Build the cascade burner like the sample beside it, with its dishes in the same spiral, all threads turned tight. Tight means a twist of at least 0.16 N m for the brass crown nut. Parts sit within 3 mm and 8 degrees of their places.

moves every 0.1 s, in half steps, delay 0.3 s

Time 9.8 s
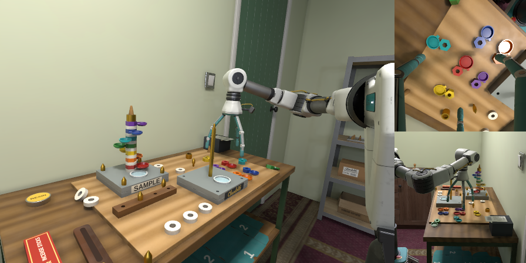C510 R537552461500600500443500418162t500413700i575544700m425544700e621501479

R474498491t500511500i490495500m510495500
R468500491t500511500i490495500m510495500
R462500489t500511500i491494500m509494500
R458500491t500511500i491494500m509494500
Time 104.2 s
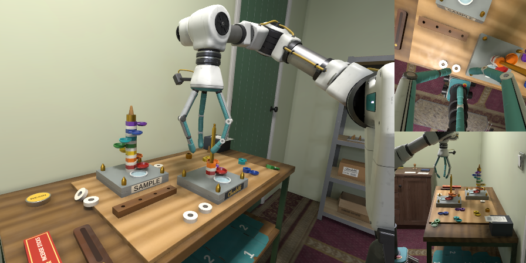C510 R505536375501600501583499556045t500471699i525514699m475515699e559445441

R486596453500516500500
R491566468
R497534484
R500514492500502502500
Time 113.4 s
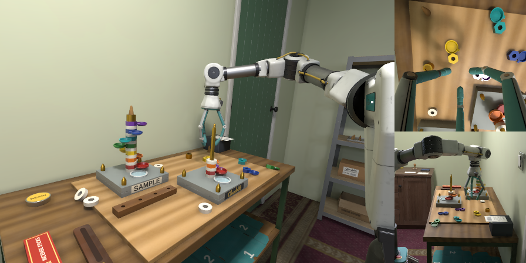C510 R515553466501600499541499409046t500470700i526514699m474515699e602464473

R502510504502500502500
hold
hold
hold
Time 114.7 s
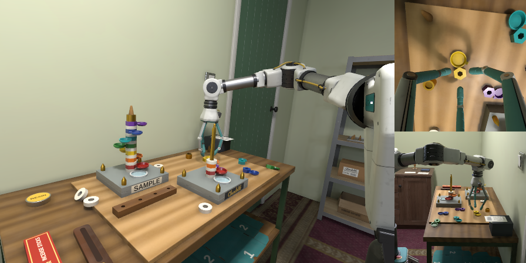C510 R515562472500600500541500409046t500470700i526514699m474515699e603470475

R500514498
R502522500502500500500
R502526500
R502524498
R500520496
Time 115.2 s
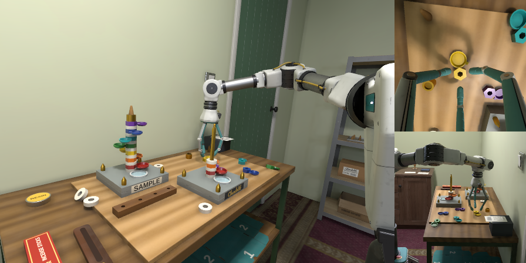C510 R515564472500600500541500409046t500470700i526514699m474515699e602471475

R500512496
hold
hold
hold
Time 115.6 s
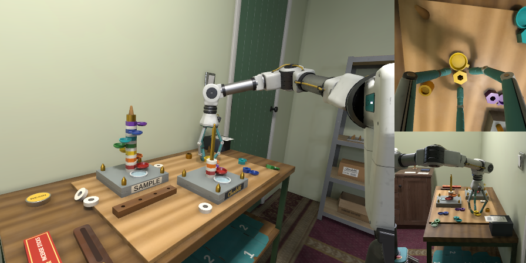C510 R515568472500600500541500409046t500470700i526514699m474515699e602472476

Rt500503500i498499501m502499501
R500498498t500509500i493496501m506496501
Rt500512500i490494500m510494500
Rt500502499i497499499m502499499
Rt500505498i493496497m507496497
Rt500509497i488493496m512493496
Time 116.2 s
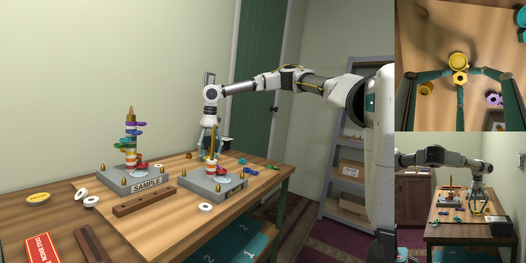C510 R515568472500600501541500409037t500476700i522512700m478513700e602472476

R500496496
R500480496500498500500t500506499i491496498m508495498
R500458492500494500500
R501424474500482500500
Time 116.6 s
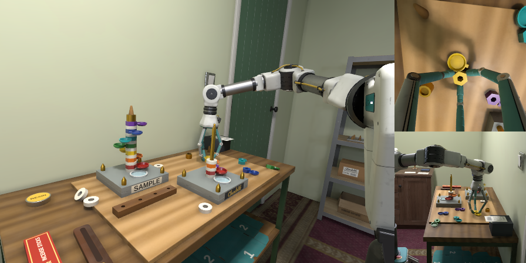C510 R515568472500600500541500409028t500480699i518510699m482511699e602472476

R500398450500468500500t500506498
R499382426500452500500
R499380412500440500500
R499382402500432500500e495450482
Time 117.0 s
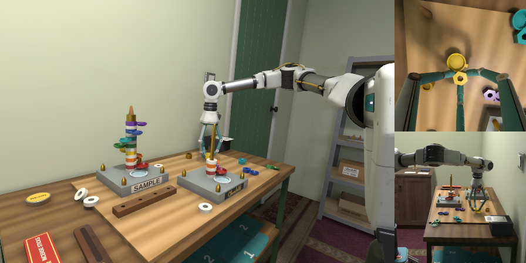C510 R515560470500600500547500411028t500480699i518510699m482511699e603468475

R500386396500428500500
R500390390500424500500
R500396386500424498500
R500400382498426498500
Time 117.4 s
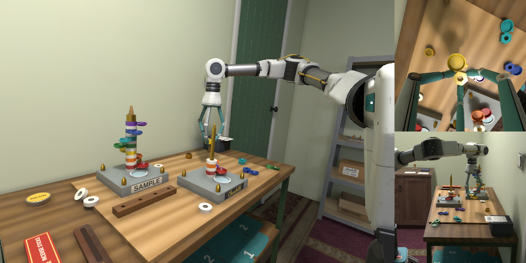C510 R515539455499600500575501434028t500480699i518510699m482511699e603459472

R500408378498430498500
R500428372498438500500e461462471
R500450372500448500500
R500476394500462500500
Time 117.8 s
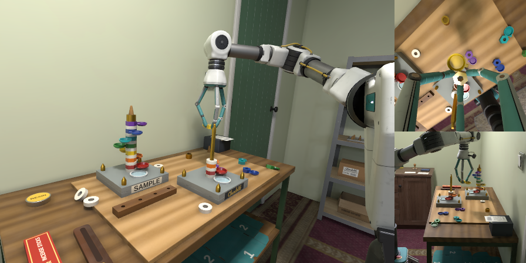C510 R515521435500600500597500475028t500480699i518510699m482511699e597451467

R501496424500476500500
R501504460
hold
R502500494498500500500
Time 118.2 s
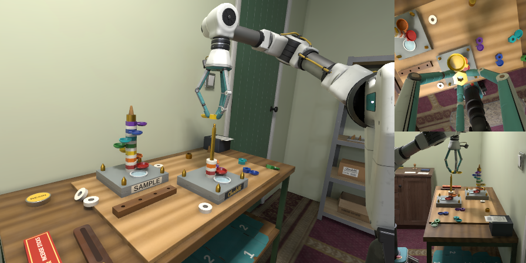C510 R515513414500600501600500505028t500480699i518510699m482511699e590446462

hold
Ri490496497
hold
R498504498500504500500
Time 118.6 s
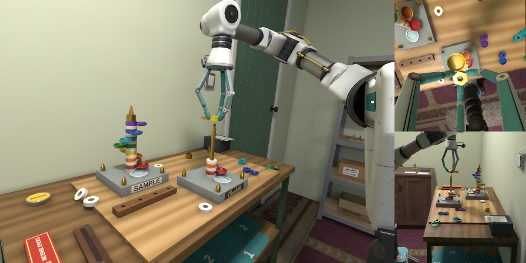C510 R516514411500600500600500508028t500480699i518510699m482511699e589446462

R498512498500508500500
R498524498
R500532498
R500538498
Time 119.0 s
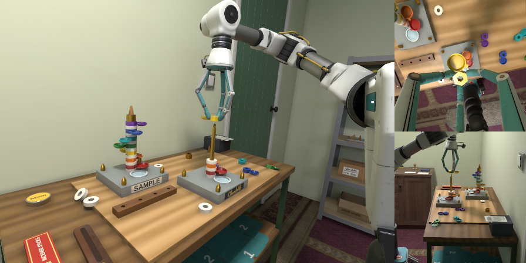C510 R516514411500600499600500507028t500480699i518510699m482511699e589447462

R500546496
R500564496e492522508
R500584496
R500602496
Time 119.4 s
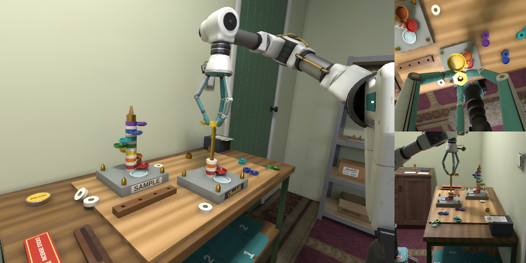C510 R515520411500600499600500505028t500480699i518510699m482511699e588449463

R500608498
R500590498
R500564496
R500532496
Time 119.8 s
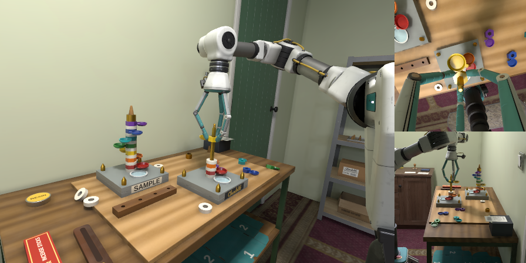C510 R515536411500600499600500505028t500481698i518510699m482511699e585456465

hold
hold
hold
Rt500503499i493496498m506495498
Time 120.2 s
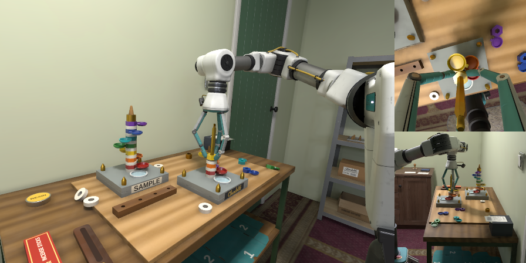C510 R515547411500600499600500505028t500481698i518511699m482511699e584459466

R500496498t500501500i497499500m502498500
Rt500499500i501500500m499500500
R500492498t500499500i501501500m499501500
R500480496t500498500i502501500m498501500
R500458496502502500500t500498500i502501500m498501500e510480496
R500422496502510500500t500494500i505503500m495503500e516460489
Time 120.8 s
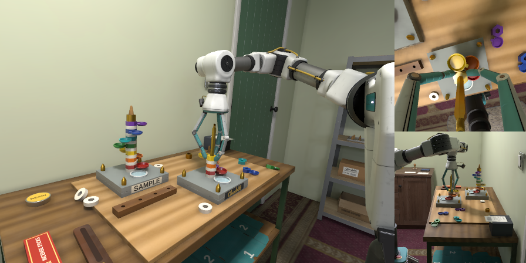C510 R515546411500600499600500505031t500479699i519511700m481512699e584459466

R502390496500518500500t500494501i505503500
R502370496500530500500t500495501
R500368496500540500500t500497501
R499384484500544498500m499500500
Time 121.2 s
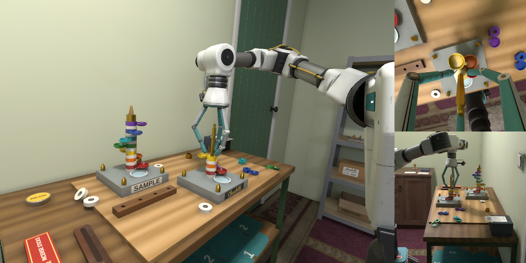C510 R515537411500600500600500501039t500475699i522513700m477514699e586453464

R495408464500544498500t500499500e497446466
R488450432500550498500
R483494403502556500500
R484546391502564500500
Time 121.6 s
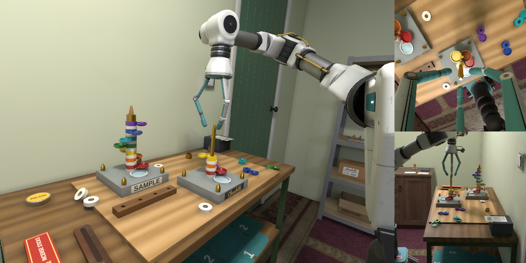C510 R515516410500600500598500478045t500471700i525515700m475515699e588444460

R486584395500570500500
R487610410500572500500e435496458
R491624422498572500500e435504460
R492632434500568500500
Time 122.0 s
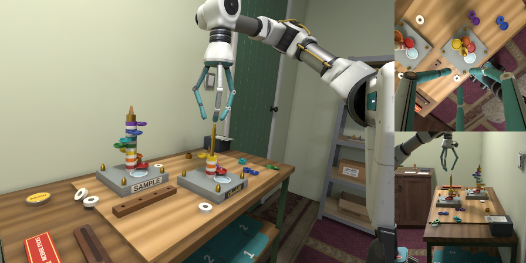C510 R513516394500600501584500446046t500471700i525515700m475515699e578437450

R494634440500564500500
R496632448500556500500
R498624454498548502500
R499598466498534502500
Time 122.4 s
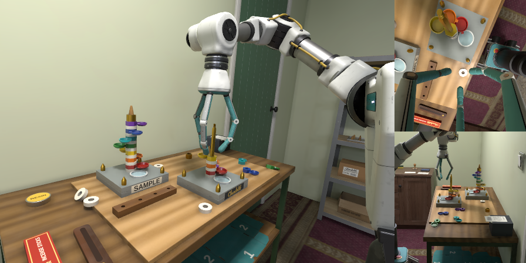C510 R511538381501600501553500415046t500471700i525515700m475515699e566438441

R501568476500522502500
R498536488
hold
R500502498
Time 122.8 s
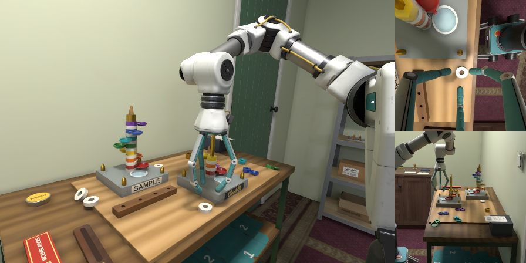C510 R510559373501600500528500404046t500471700i525515700m475515699e555443436

hold
hold
R500506498
R500514496
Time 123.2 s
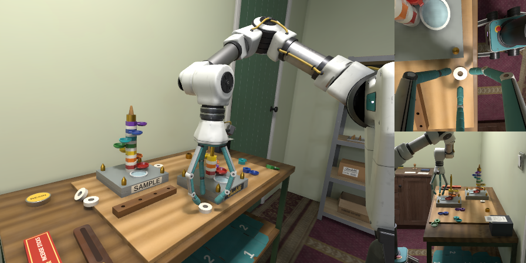C510 R510562373500600500526500403046t500471700i525515700m475515699e554444435

R502522496
R500524496
R502524496
R500522498
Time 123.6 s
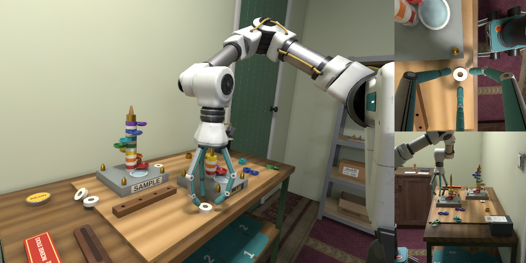C510 R510564373500600500526500403046t500471700i525515700m475515699e553445434

hold
R500506498
hold
hold
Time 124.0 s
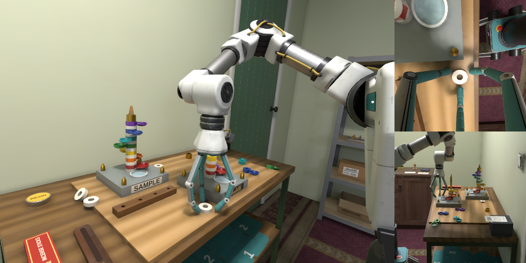C510 R510568372501600500526500403046t500471700i525515700m475515699e552447434

hold
Rt500503500i497498500m502499500
R500498498t500509500i493495500m507496500
Rt500512500i489494500m510494500
Rt500502500i498499500m502499500
Rt500505498i493496498m506496498
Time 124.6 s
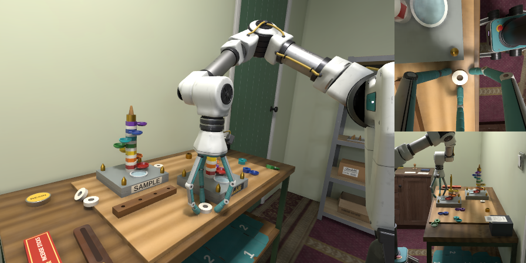C510 R510569372500600500526500403039t500474700i522513700m477513699e551447434

Rt500509496i488493495m512493495
R500496498t500511496i486492494m514492495
R500482498i486492495
R502460500500502500500t500509498e522476507
